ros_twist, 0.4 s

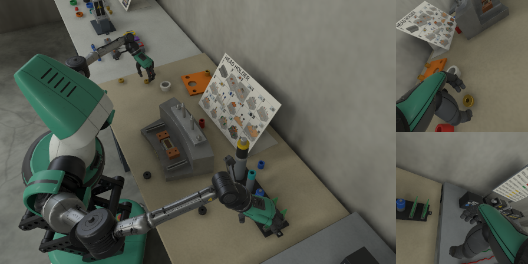R 703 -283 301, 0 1 -100, 100 3 0, 70, tips 15 4 125, 21 89 126, 4 89 125, -13 90 122, -28 92 108. L 212 692 42, 0 0 -100, -86 51 0, 50, tips 15 -14 124, 24 -79 126, 6 -79 125, -10 -40 66, -22 -39 60. Base. Camera 552 -735 1168, -3 67 -74, 100 3 -1

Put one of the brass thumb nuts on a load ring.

right_twist: {linear: {x: 0.000, y: 0.000, z: 0.000}, angular: {x: 0.00, y: 0.00, z: 0.00}}
right_gripper: {position: 0.070}
right_thumb: {thumb_x: 0.000, thumb_y: 0.000, thumb_z: 0.000}
right_index: {index_x: 0.000, index_y: 0.000, index_z: 0.000}
right_middle: {middle_x: 0.000, middle_y: 0.000, middle_z: 0.000}
right_ring: {ring_x: 0.000, ring_y: 0.000, ring_z: 0.000}
right_little: {little_x: 0.000, little_y: 0.000, little_z: 0.000}
left_twist: {linear: {x: 0.003, y: 0.001, z: -0.046}, angular: {x: 0.00, y: 0.00, z: 0.00}}
left_gripper: {position: 0.031}
left_thumb: {thumb_x: 0.000, thumb_y: -0.029, thumb_z: 0.000}
left_index: {index_x: 0.000, index_y: 0.027, index_z: 0.000}
left_middle: {middle_x: 0.000, middle_y: 0.027, middle_z: 0.000}
left_ring: {ring_x: 0.000, ring_y: 0.000, ring_z: 0.000}
left_little: {little_x: 0.000, little_y: 0.000, little_z: 0.000}
cmd_vel: {linear: {x: 0.000, y: 0.000}, angular: {z: 0.000}}
